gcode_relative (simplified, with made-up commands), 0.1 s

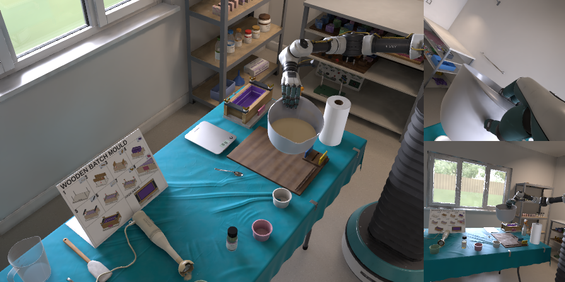R 492 -517 392, 42 33 -85, 66 53 53, 5, tips 16 36 125, 20 60 125, 4 52 126, -12 59 121, -27 81 108. Base. Camera 1738 144 1434, -56 -49 -67, -66 75 0

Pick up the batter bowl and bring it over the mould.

G91 G1 X0.4 Y-0.1 Z-0.2 A0.0 B0.0 C0.0 S0.0
M100 (base) -22.7 -7.2 1.3
